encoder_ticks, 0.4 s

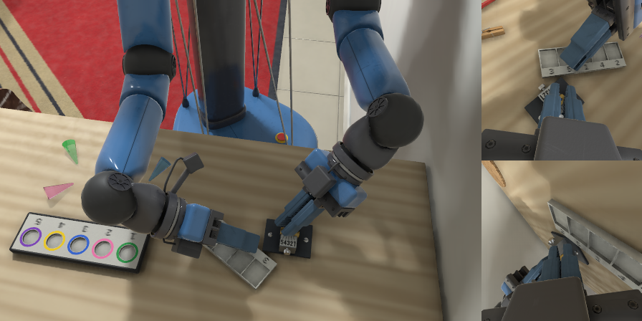R joints 27 20 86 59 -95 36, 613 -270 39, 44 73 -52, -56 -22 -80, 6. L joints -27 40 64 38 -79 -59, 620 -203 55, 4 -70 -71, -100 -6 0, 9. Torso joints 576. Camera 840 -395 635, -51 25 -82, 45 89 0
2360,2273,3026,2723,973,2459,6,1742,2499,2771,2480,1153,1376,9,576

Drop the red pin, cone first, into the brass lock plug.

2380,2284,3054,2732,937,2484,40,1714,2554,2808,2374,1032,1457,40,576
